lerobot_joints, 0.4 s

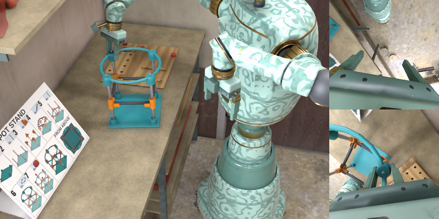R joints 102 66 -101 99 -113 87 -16, 494 -360 240, 19 12 -97, 40 -92 -3, 36. L joints 148 60 -120 131 155 -108 111, 312 253 379, 1 0 -100, -23 97 0, 110. Torso joints 412. Base. Camera 807 1109 1228, -26 -71 -66, -93 37 -4
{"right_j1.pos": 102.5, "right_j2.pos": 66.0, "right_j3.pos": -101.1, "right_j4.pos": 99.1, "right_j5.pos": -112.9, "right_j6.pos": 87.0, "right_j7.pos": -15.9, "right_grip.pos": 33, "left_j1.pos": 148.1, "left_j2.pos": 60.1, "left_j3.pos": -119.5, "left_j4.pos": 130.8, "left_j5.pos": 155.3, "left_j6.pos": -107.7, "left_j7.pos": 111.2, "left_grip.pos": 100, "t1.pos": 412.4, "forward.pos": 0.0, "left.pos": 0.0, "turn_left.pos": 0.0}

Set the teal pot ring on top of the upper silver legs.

{"right_j1.pos": 101.1, "right_j2.pos": 66.0, "right_j3.pos": -101.2, "right_j4.pos": 98.7, "right_j5.pos": -112.3, "right_j6.pos": 85.7, "right_j7.pos": -15.8, "right_grip.pos": 23, "left_j1.pos": 148.0, "left_j2.pos": 60.0, "left_j3.pos": -119.5, "left_j4.pos": 130.7, "left_j5.pos": 155.3, "left_j6.pos": -107.7, "left_j7.pos": 111.2, "left_grip.pos": 100, "t1.pos": 412.0, "forward.pos": 0.0, "left.pos": -0.1, "turn_left.pos": 0.0}
